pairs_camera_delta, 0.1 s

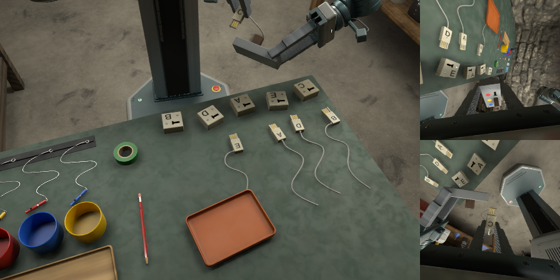R 83 -341 916, 27 18 95, -83 -45 32, 24. L 170 -214 912, -83 54 15, -28 -18 -94, 54. Camera 770, -1 -59 -81

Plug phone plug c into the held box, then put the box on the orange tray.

R: position x=+45 y=-3 z=+12 rotation rx=+0.0 ry=+0.5 rz=-0.1 grip=-24 | L: position x=+0 y=+0 z=-1 rotation rx=+0.0 ry=-0.1 rz=+0.1 grip=-10
